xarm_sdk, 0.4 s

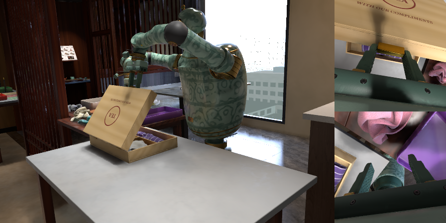R 395 -322 178, 0 0 -100, -40 -91 -1, 68. L 464 33 287, 25 9 -96, 32 -95 0, 50. Base. Camera 806 1317 437, -36 -91 -21, -93 37 -5
right.set_servo_cartesian([395.1, -322.0, 178.5, -179.7, -0.1, -23.8])
right.set_gripper_position(525)
left.set_servo_cartesian([463.7, 32.8, 286.7, -179.8, -15.2, 18.4])
left.set_gripper_position(387)
base.move(0.0, 0.0, 0.0)

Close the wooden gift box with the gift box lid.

right.set_servo_cartesian([395.4, -322.5, 178.2, -179.7, 0.0, -23.8])
left.set_servo_cartesian([438.4, 24.2, 264.1, -179.4, -12.9, 18.4])
left.set_gripper_position(364)
base.move(0.0, -0.1, 0.0)
